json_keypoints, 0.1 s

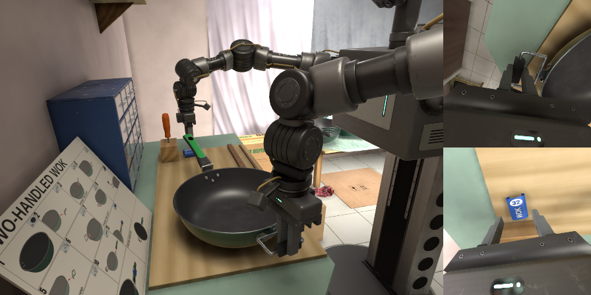R 659 -382 93, 0 0 -100, -12 99 0, 60. L 516 332 104, 0 0 -100, 27 -96 0, 19. Base. Camera 699 729 475, -15 -92 -36, -98 18 -5
{"right": {"points": [658.5, -381.3, 212.8, 663.3, -421.2, 92.8, 653.9, -341.8, 92.7]}, "left": {"points": [515.9, 332.1, 223.7, 520.9, 313.0, 103.7, 510.4, 350.5, 103.6]}, "base": [0.0, 0.0, 0.000]}

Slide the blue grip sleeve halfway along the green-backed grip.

{"right": {"points": [658.2, -381.3, 212.5, 663.2, -421.3, 92.6, 653.8, -341.9, 92.4]}, "left": {"points": [516.1, 331.4, 223.5, 518.7, 321.3, 103.5, 513.3, 340.6, 103.4]}}
